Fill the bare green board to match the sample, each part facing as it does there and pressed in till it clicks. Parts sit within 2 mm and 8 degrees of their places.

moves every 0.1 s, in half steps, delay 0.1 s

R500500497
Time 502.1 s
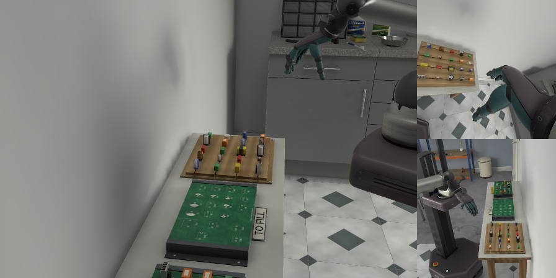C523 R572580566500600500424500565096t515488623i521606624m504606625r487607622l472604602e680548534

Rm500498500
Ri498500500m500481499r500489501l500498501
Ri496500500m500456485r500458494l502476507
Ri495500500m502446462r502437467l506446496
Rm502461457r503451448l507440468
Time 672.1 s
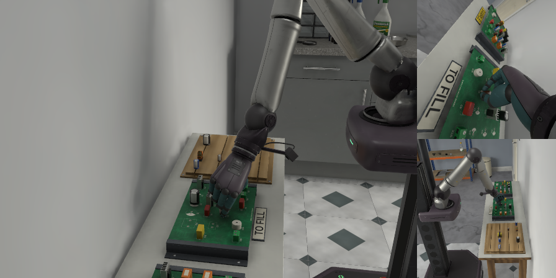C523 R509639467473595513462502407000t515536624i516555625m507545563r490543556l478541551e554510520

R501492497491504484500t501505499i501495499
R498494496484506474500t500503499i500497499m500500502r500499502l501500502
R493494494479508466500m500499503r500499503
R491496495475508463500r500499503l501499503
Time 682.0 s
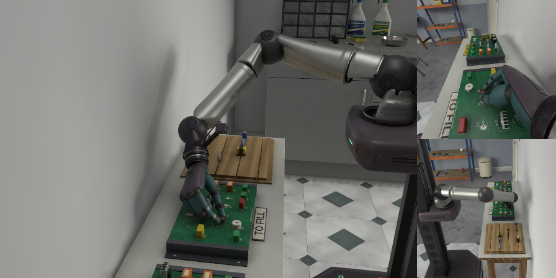C523 R505639463554577465449497414002t515534625i516559626m506543574r490540566l479539559e543559560

Rt500504498i500495498
Rt500508497i501492497m500500497r500501498l500500498
Rr500500497
Rm500500497r500500497l501500497
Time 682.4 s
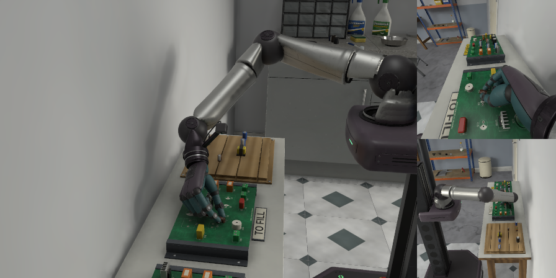C523 R505639463554577465449497414000t515535625i516557626m506543573r490540565l479539558e543560560

Rm500500497r500500497
R503500501m500500497r500500497l500500498
Rm500500497r500500497l500500498
hold
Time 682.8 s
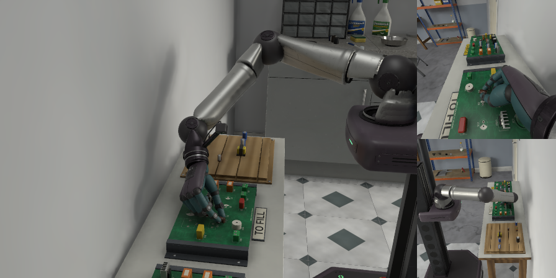C523 R505639463554577465449497414000t515536625i516557626m506543569r490540561l479539555e544560560

Rm500500497r500501498l500501498
R503494501
R503482501
R504462505502498504500t501507498i501492497m500501498r499501499l500501499
R506440513503498507500
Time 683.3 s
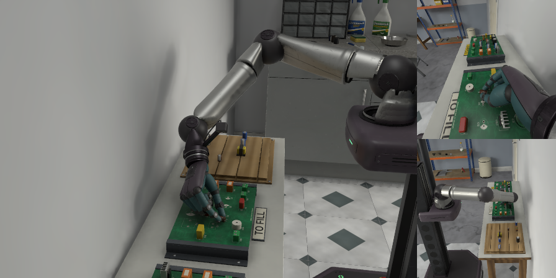C523 R505639463554577465449497414000t515536625i516557626m506544566r491541559l479540553e544559560

R509436526509494516500
R515448544514490527500
R520466557518486536500
R523480564519484540500
